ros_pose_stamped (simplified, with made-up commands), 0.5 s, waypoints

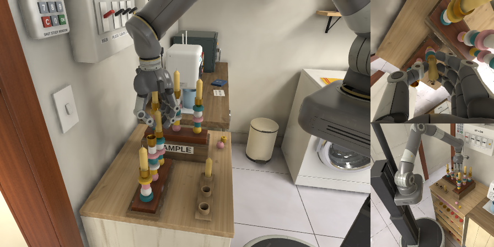R 504 354 210, 0 -9 -100, -18 -98 8, 16, tips 0 -20 175, 30 15 177, 0 19 178, -30 15 177. Base. Camera -44 728 564, 65 -59 -48, -66 -75 2
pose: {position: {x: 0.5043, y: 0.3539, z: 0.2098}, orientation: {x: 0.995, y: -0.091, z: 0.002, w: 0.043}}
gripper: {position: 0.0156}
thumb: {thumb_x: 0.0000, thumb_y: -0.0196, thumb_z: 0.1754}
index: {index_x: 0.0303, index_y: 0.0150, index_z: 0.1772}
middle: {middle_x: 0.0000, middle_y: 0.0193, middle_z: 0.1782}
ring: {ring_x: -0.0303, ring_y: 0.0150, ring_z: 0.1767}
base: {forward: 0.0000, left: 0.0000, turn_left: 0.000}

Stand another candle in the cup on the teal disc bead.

pose: {position: {x: 0.5049, y: 0.3541, z: 0.2045}, orientation: {x: 0.995, y: -0.091, z: 0.002, w: 0.042}}
gripper: {position: 0.0006}
thumb: {thumb_x: 0.0000, thumb_y: -0.0138, thumb_z: 0.1728}
index: {index_x: 0.0303, index_y: 0.0149, index_z: 0.1772}
middle: {middle_x: 0.0000, middle_y: 0.0100, middle_z: 0.1747}
ring: {ring_x: -0.0303, ring_y: 0.0148, ring_z: 0.1768}
base: {forward: 0.0000, left: 0.0001, turn_left: 0.000}
